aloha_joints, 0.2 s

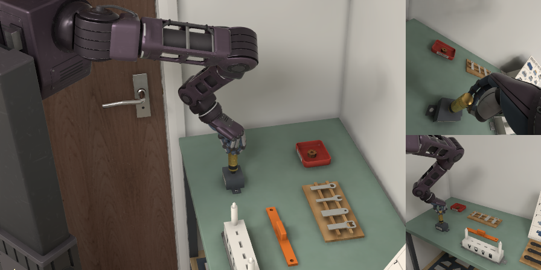R joints 75 40 -132 106 41 -81 160, 396 -256 976, 0 0 -100, 35 -94 0, 7, tips 9 30 102, 21 54 105, 5 45 102, -8 36 47, -18 35 43. Torso joints 916. Base. Camera -754 -1163 2041, 62 54 -57, 64 -77 -4
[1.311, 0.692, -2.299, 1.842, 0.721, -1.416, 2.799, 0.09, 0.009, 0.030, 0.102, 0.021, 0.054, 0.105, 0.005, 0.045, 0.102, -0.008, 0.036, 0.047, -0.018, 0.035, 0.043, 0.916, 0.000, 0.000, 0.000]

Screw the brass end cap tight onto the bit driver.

[1.329, 0.658, -2.302, 1.801, 0.814, -1.418, 2.857, 0.00, 0.023, 0.051, 0.094, 0.016, 0.032, 0.097, 0.005, 0.039, 0.100, -0.008, 0.035, 0.047, -0.018, 0.034, 0.043, 0.916, 0.000, 0.000, 0.000]
